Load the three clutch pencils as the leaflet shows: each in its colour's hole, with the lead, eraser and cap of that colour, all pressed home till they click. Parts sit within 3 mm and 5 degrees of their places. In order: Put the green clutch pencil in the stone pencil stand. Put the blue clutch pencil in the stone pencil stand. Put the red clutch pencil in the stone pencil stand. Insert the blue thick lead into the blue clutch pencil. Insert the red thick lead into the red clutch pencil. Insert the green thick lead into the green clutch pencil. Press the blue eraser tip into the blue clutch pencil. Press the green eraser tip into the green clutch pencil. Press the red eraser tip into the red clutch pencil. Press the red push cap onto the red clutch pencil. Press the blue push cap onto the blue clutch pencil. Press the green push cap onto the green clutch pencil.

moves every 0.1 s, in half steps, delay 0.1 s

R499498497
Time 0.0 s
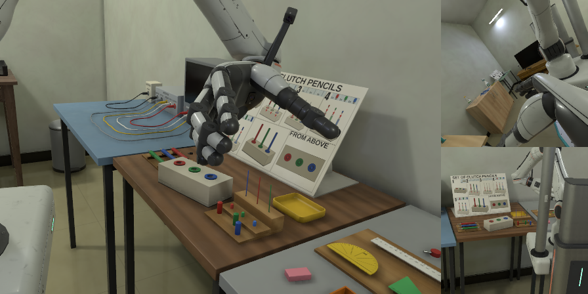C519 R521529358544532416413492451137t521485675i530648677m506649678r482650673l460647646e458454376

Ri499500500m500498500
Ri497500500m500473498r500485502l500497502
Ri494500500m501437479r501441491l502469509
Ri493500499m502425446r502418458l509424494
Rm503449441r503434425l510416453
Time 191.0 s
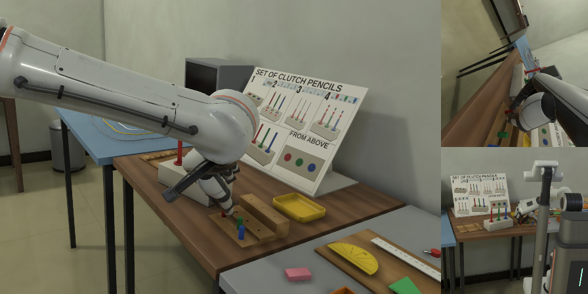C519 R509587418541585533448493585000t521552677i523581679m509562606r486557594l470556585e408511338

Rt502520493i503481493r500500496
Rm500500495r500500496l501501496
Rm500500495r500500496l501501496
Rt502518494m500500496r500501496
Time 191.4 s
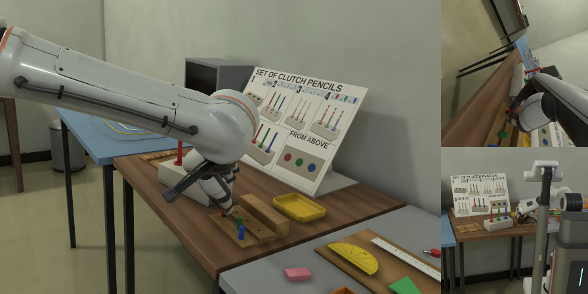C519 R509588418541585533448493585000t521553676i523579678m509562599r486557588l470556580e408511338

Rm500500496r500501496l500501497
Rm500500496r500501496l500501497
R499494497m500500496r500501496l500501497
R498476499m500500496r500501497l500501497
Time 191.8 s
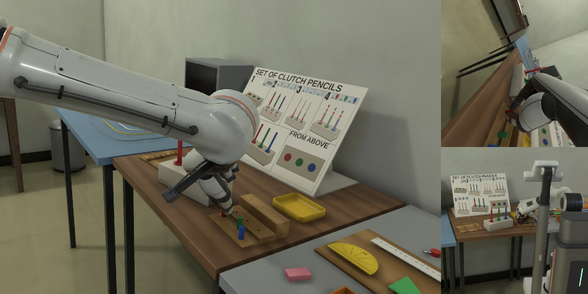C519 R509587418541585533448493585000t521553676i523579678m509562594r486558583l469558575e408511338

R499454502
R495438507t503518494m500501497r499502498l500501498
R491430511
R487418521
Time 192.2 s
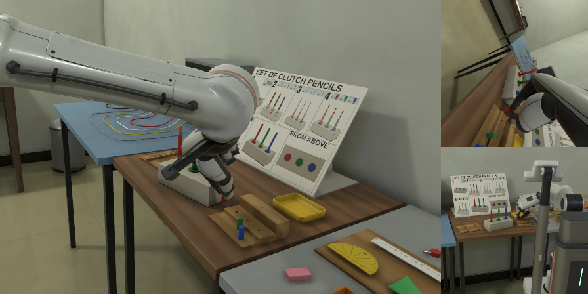C519 R508577419541585533448493585000t521553676i523579678m509563590r486560580l469559572e407512337

R485412526m500501499r500501499
R481406531
R478410532
R471418542
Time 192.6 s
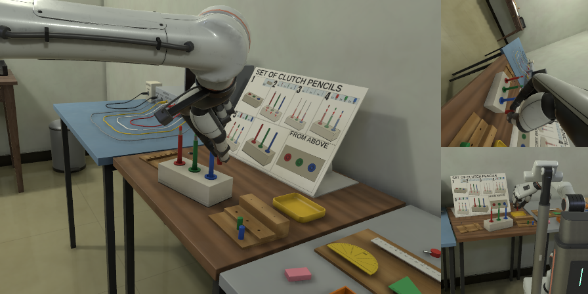C519 R504556426541585532448493585000t522553676i523579678m510564589r486561579l469559572e406512335

R463434556
R455456570
R450478579
R446492582
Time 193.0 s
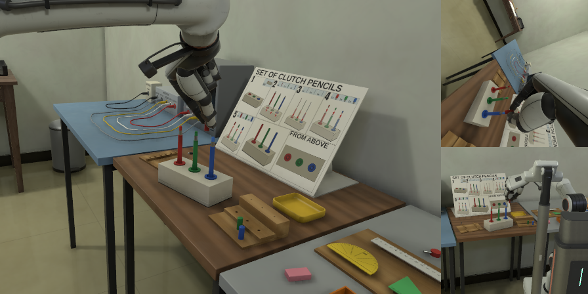C519 R494545441541586532448493585000t522553676i523579678m510564589r486561579l469559572e408512334

R447500580503500499500
R451500575
R455502566
R467506547
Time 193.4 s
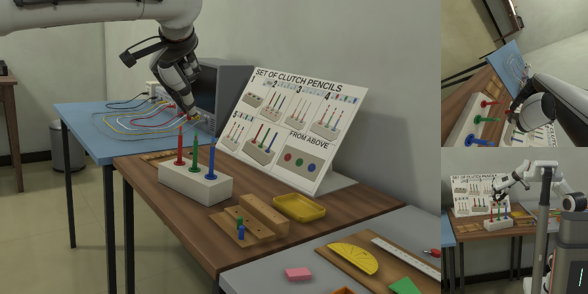C519 R485545456542585531449494586000t522553676i523579678m510564589r486561579l469559572e411511335

R482512527503498499500
R493516512
R497518503
hold
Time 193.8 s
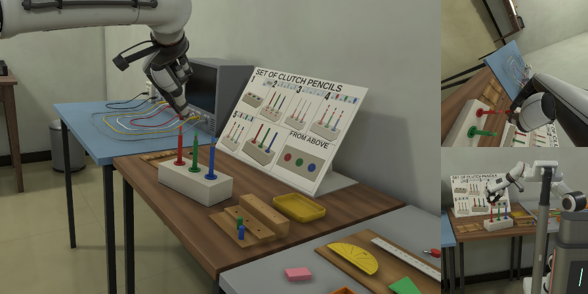C519 R481548462542585532448494585000t522553676i523579678m510564589r486561579l469559572e413511335

hold
R501498498502500501500
hold
hold
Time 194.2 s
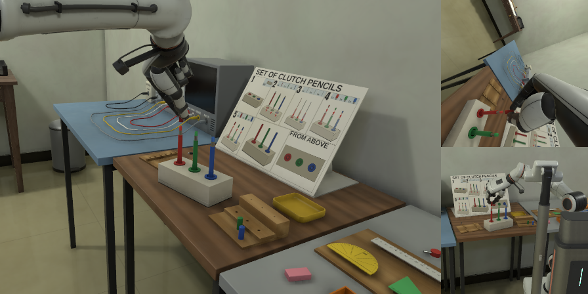C519 R481549462541585533448493585000t522553676i523579678m510564589r486561579l469559572e413511335

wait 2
R499506497
R497512497
R499510497
R499506497
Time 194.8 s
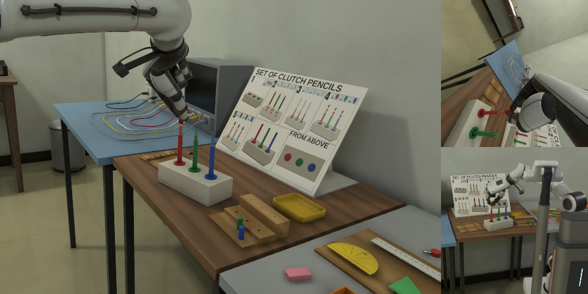C519 R481550462542585533448493585000t522553676i523579678m510564589r486561579l469559572e412511335

R500506500
R500506500
R501506498
R501504498
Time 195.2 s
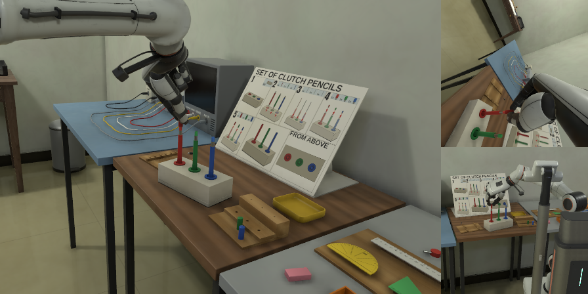C519 R481552462541585533448493585000t522553676i523579678m510564589r486561579l469559572e412511335

R501502498
hold
hold
hold
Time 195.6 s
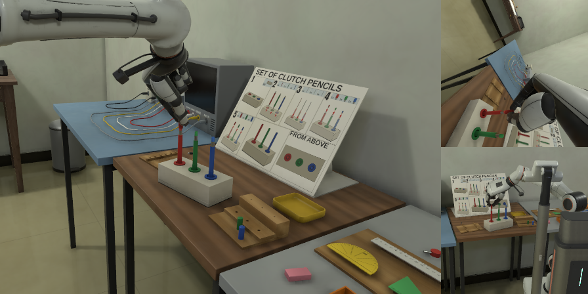C519 R481553462541585533448493585000t522553676i523579678m510564589r486561579l469559572e412511335

R499506497
R499514497
R499516497
R502516496
R502514496
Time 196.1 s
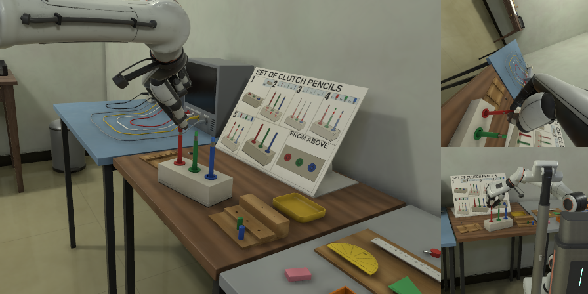C519 R481555462541585533448493585000t522553676i523579678m510564589r486561579l469559572e412511334

R501512498
R499512497
R499516497
hold
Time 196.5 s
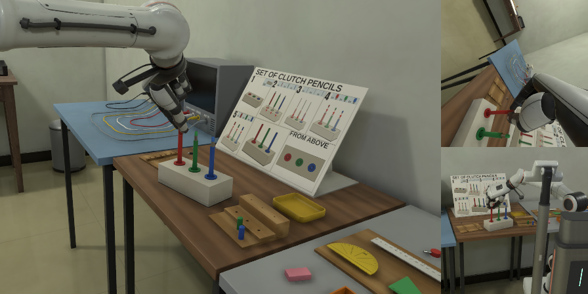C519 R481557462542585533448492585000t521554676i523579678m510564589r486561579l469559572e411511334

hold
R503498499t505518494i503482493
R503492499
R501492498
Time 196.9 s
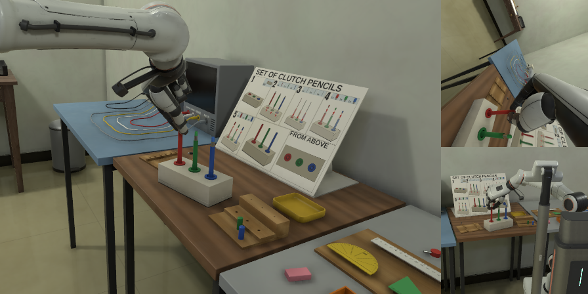C519 R481558462542585533448493585000t521553676i523579678m510564589r486561579l469559572e411511334

R501494498
hold
hold
R501498498
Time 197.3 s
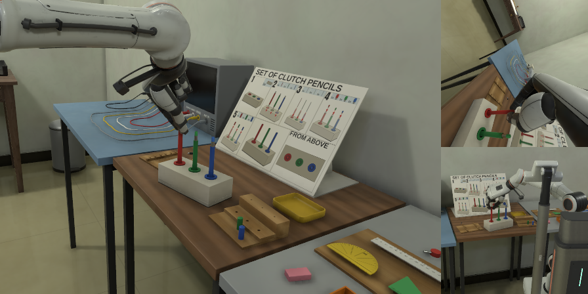C519 R481558462541585533448493585000t522553676i523579678m510564589r486561579l469559572e412511334

hold
hold
hold
Rt503516495i502485495
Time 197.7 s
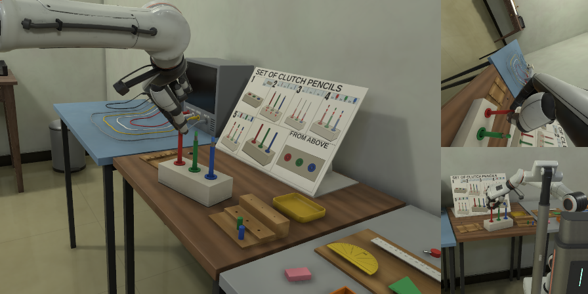C519 R481558462541585533448493585000t522553676i523579678m510564589r486561579l469559572e412511334

Rt501507498i501494498
Rt500499500i500501500
Rt500499500
Rt500498500i500501500
Rt500498500i499502500
Rt500497500i499503500
hold
R499500497i500502500m500500503r501499502l500499502
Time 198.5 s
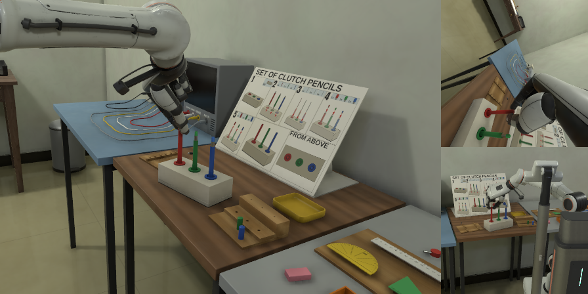C519 R481557462542585533448493585004t521549676i522583678m510564589r486561579l469559572e412511334

Rt500499500i500502500m500498507r501499505l500498505
R499498497m500496508r500498505l501496506
R501480498m499499508r499498509l501498507
R502458494m499501506
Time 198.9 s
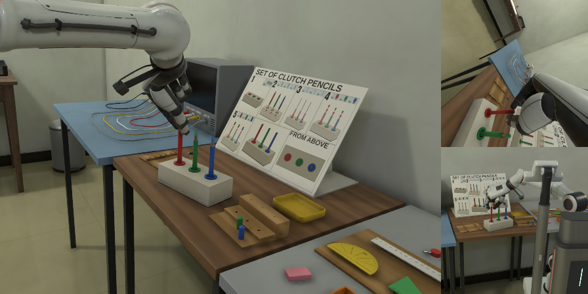C519 R481558462541585533448493585005t521548676i522586678m510561596r487559584l469557577e412511334

R512456477m499502505r500499506l501501504
R523470455499502502500m500500503r500500503l501500502
R537486433m500500503r500500503l501500502
R545494419500504500500m500500503l500499502
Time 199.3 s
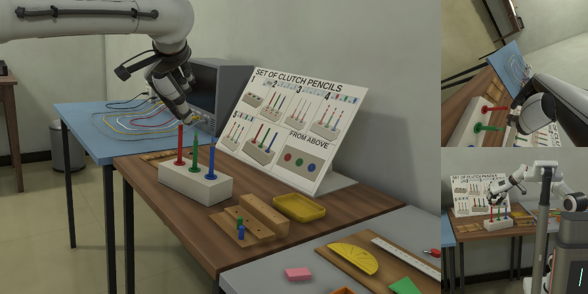C519 R484550455541585532448492585005t521548676i522586678m509562603r486557593l470556583e409512333

R551498411r500500501
R551500409497504501500
R553502410497506501500
R553500410
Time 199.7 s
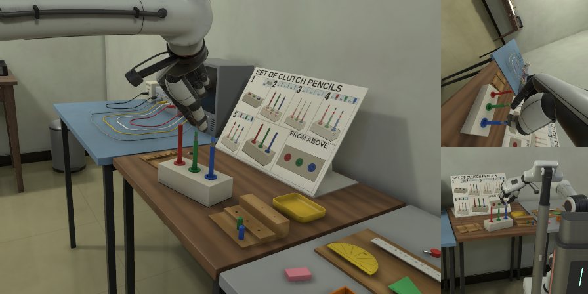C519 R493549439542585532450492586005t521548676i522586678m509562605r486557594l469555584e405512332

R550506412497504501500
R550518412496506500500
R548534416496506500500
R544550421496506500500
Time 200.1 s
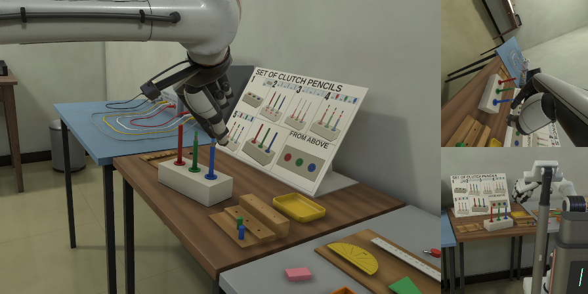C519 R504551420543585532452491588005t521548676i522586678m509562605r486557594l469555584e402512335

R537566433
R533574442497504501500
R528574449497504501500
R525568456497504501500
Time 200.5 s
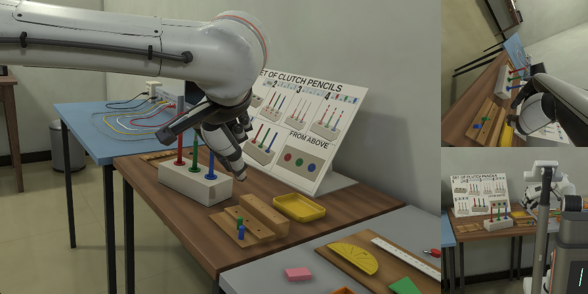C519 R512564405543585530455492589005t521548676i522586678m509562605r486557594l469555584e403512338

R515550474
R509536484
R501524492496502498500
R500520496498502499500
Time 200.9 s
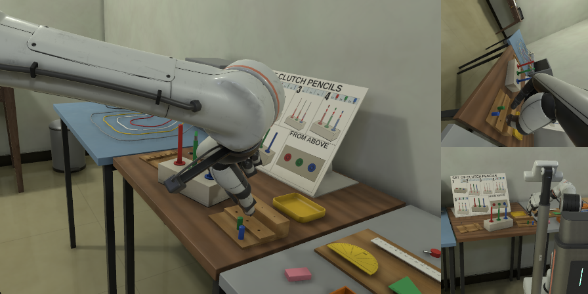C519 R516576398543585529456492589005t521547676i522586678m509562605r486557594l469555584e405512339

R498512499
R500504500
hold
hold
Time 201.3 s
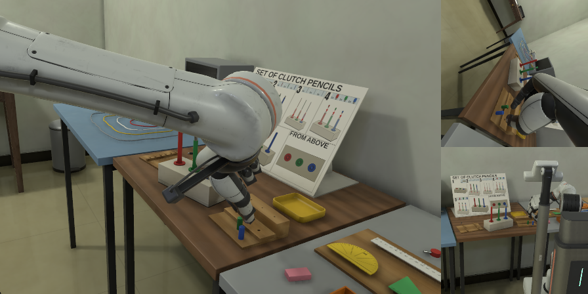C519 R516579398544586528457493590005t521547676i522586678m509562605r486557594l469555584e405512339

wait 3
R501512498
R501526498
R501532498
R499526497
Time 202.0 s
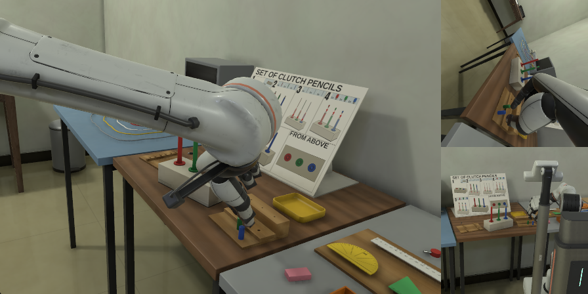C519 R516581398544586528457493590005t521547676i522586678m509562605r486557594l469555584e406512339

R498522499
R500520500
R500512500
hold
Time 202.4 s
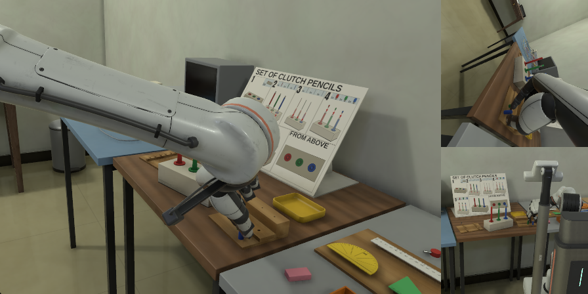C519 R516587398544586528457493590005t521547676i522586678m509562605r486557594l469555584e407512339

hold
Rt500502500i500497500
Rt500505500i500495500
Ri500495500
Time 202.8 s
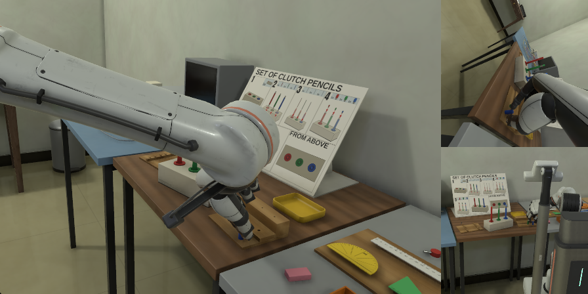C519 R516587398544586528457493590003t521549676i522584678m509562605r486557594l469555584e407512339

Rt500504500i501495500
Rt500501500i500498500
Rt500507498i501492497m500500498r500500498l501501499
Rt501515495i502485494m500499495r500500496l501501496
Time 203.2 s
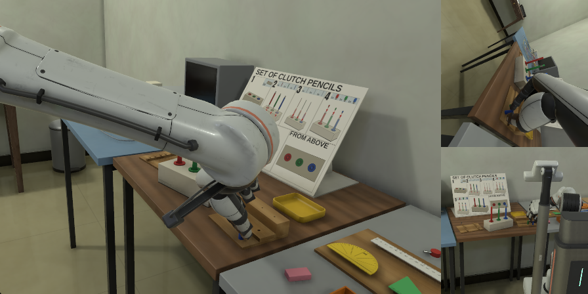C519 R516587398544586528457493590000t521551677i523581679m509562605r486557594l469555584e407512339

Rt502520493i503481493r500500496
Rt502519493m500500495r500500496l501501496
Rt502519493i503481493m500500495r500500496l501501497
Rm500500496r500500496l501501497
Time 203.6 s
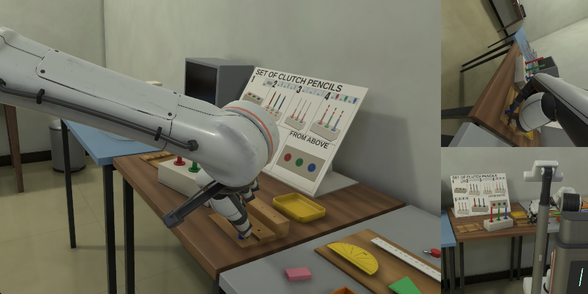C519 R516587398544586528457493590000t521554676i523580678m509562598r486557588l470557579e407512339

Rt502518494m500500496r500501496l500501497
Rm500500496r500501496l500501497
R501496498m500500496r500501496l500501497
R500476500m500500496r499501496l500501497
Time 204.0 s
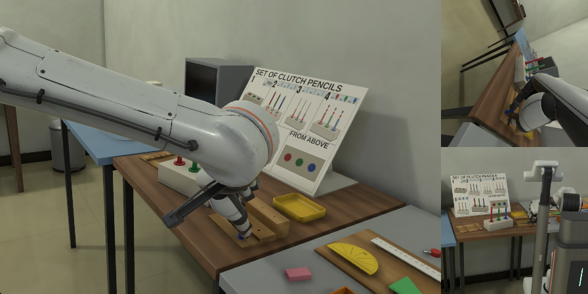C519 R516587398544586528457493590000t521553676i523579678m509562593r486558583l470558575e407512339

R498454506
R490442524m500501497r499502498
R484440543
R476440562
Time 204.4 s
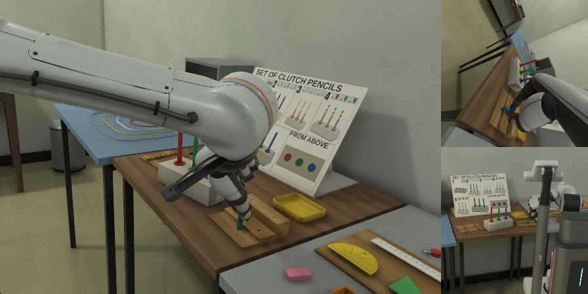C519 R515578401544586528457493590000t521553676i523579678m509563590r486559580l469559573e405512339

R474440572
R472438577
R472438577
R470440576
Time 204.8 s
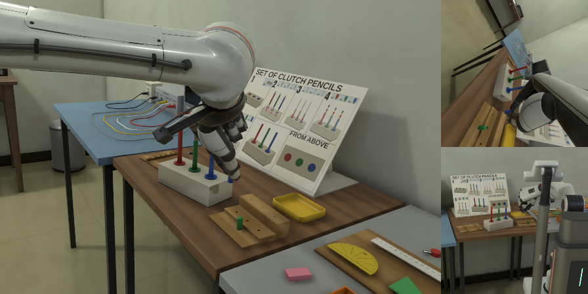C519 R509563419544586527457494590000t521553676i523579678m509563589r486560580l469559573e404512335

R472440577503500499500
R471438579
R474444573
R477456560
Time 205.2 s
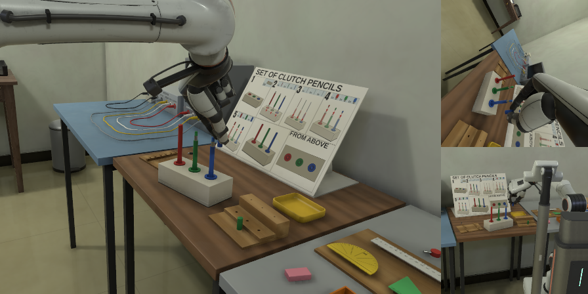C519 R503550436544586526458494590000t521553676i523579678m509563589r486560580l469559573e408512335

R484474543
R492494525
R498510510
hold
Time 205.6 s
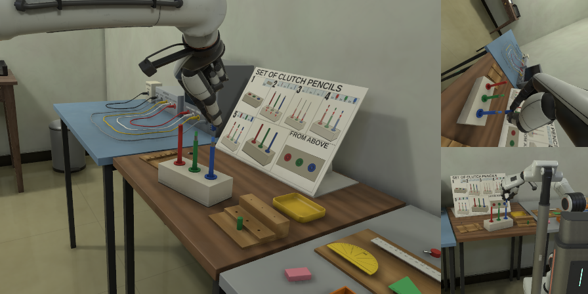C519 R501548443544586527458493590000t521553676i523579678m509563589r486560580l469559573e410511336

hold
R499500497
hold
hold
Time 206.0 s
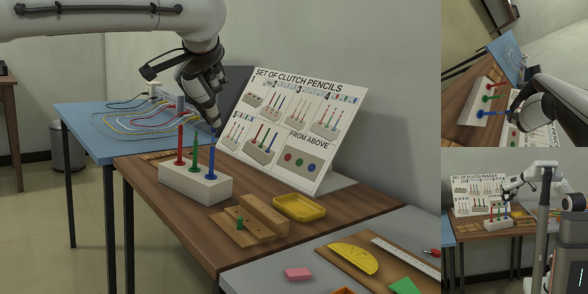C519 R501549443544585528457493590000t521553676i523579678m509563589r486560580l469559573e410511335

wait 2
R500504496
R500510496
R501512498
R501508498
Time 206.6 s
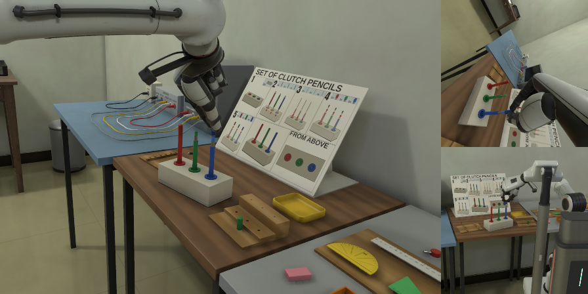C519 R501550443544585528457493590000t521553676i523579678m509563589r486560580l469559573e410511335

R501506498
R501506498
R500506500
R500504500
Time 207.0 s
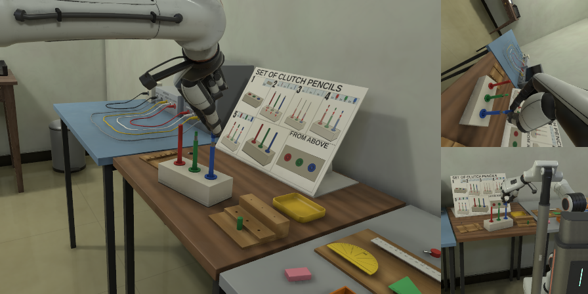C519 R501552443544585528457493590000t521553676i523579678m509563589r486560580l469559573e409511335

R499502497
hold
hold
hold
R500506500t503518494m500501499r500502499l500500499
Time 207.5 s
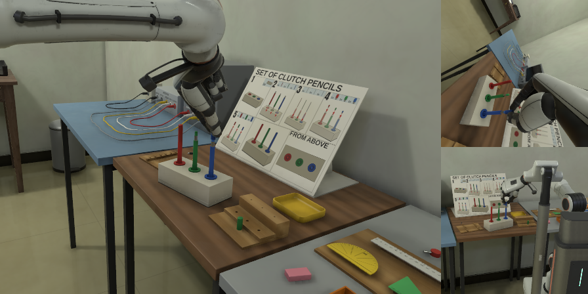C519 R501553443544585528457493590000t521553676i523579678m509563589r486560580l469559573e409511335

R500514500
R500518500
R499516497
R499514497
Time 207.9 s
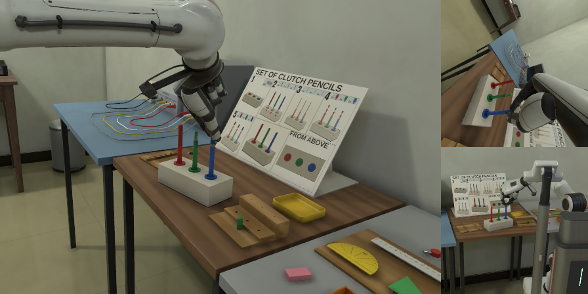C519 R501556443544585528457493590000t522553676i523579678m509564589r486561579l469559572e409511335

R501512498
R500512500
R500516500
hold
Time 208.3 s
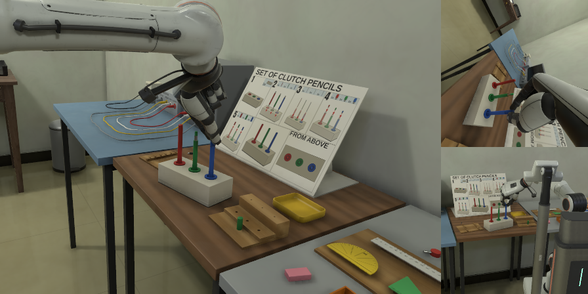C519 R501557443544585528457492590000t520554676i523579678m509564589r486561579l469559572e409511334

hold
R503504499
R503496499
hold
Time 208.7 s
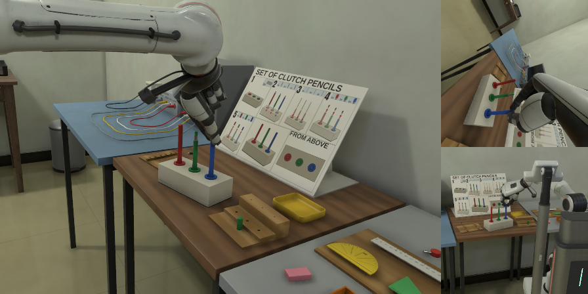C519 R501557443544585528457492590000t521554676i523579678m509564589r486561579l469559572e409512334

R500498500
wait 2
Rt503514496i502486495
Rt501505499i501495499
Rt500499500i500501500
Ri500501500
